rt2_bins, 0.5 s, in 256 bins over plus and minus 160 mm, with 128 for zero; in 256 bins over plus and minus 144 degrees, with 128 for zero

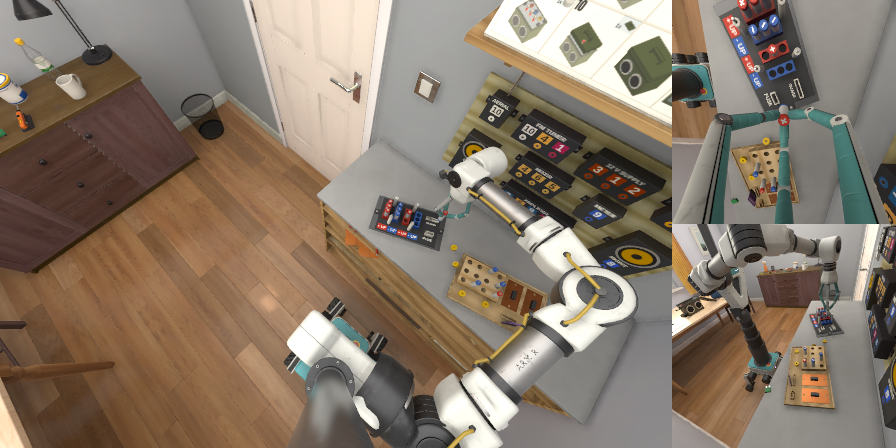R 627 -4 174, 0 -1 -100, 85 -53 1, 12, tips 0 -13 199, 11 6 199, -9 6 199. Base. Camera 51 31 1045, 31 26 -92, 63 -77 0

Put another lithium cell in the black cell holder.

0 129 197 97 128 128 123 255 128 128 128 128 128 128 128 128 128 128 128 128
